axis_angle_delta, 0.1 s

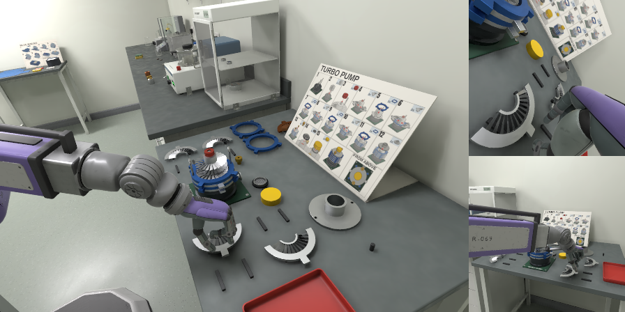R 540 -402 48, -6 -34 -94, 98 -19 1, 12, tips 15 25 122, 15 69 123, 6 36 87, -8 32 78, -18 32 70. Base. Camera 401 -760 516, 41 73 -54, 83 -54 -11

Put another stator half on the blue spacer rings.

position: 0.0 0.0 -0.4; rotation: 0.00 0.01 -1.00 0.7; gripper: 1.2; thumb: 0.0 0.0 0.0; index: 0.0 0.0 0.0; middle: 0.0 0.0 -0.1; ring: 0.0 0.0 -0.1; little: 0.0 0.0 0.0
base: 0.0 0.0 0.0
